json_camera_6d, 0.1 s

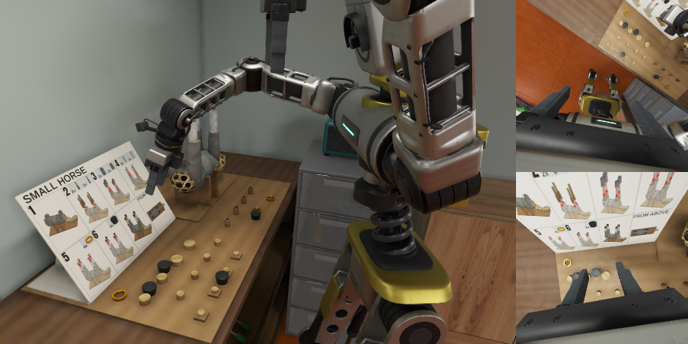R -271 35 940, -37 83 42, 18 -37 91, 50. L 27 -187 596, -3 92 40, -5 -40 92, 110. Base. Camera 648, 3 -92 -40
{"right": {"position": [-0.271, 0.035, 0.940], "rotation": [-0.912, -0.409, 0.015, 0.182, -0.374, 0.909], "gripper": 0.050}, "left": {"position": [0.027, -0.187, 0.596], "rotation": [-0.998, -0.011, -0.057, -0.048, -0.400, 0.915], "gripper": 0.110}, "base": [0.000, 0.000, 0.000]}

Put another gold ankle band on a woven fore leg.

{"right": {"position": [-0.283, 0.083, 0.920], "rotation": [-0.915, -0.397, -0.077, 0.087, -0.378, 0.922], "gripper": 0.050}, "left": {"position": [0.027, -0.186, 0.596], "rotation": [-0.998, -0.011, -0.057, -0.048, -0.401, 0.915], "gripper": 0.110}, "base": [0.000, 0.000, 0.000]}
